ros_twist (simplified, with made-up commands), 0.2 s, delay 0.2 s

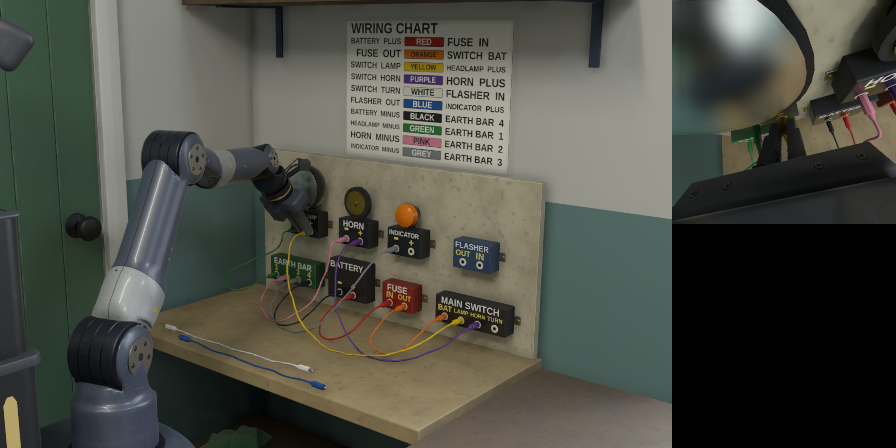R 721 169 975, 64 -1 -77, -1 -100 0, 11. Base. Camera -749 -1180 1432, 74 63 -22, 65 -76 0

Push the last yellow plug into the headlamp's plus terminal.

twist: {linear: {x: -0.003, y: 0.001, z: -0.001}, angular: {x: 0.00, y: 0.00, z: 0.00}}
gripper: {position: 0.000}
cmd_vel: {linear: {x: 0.000, y: 0.000}, angular: {z: 0.00}}
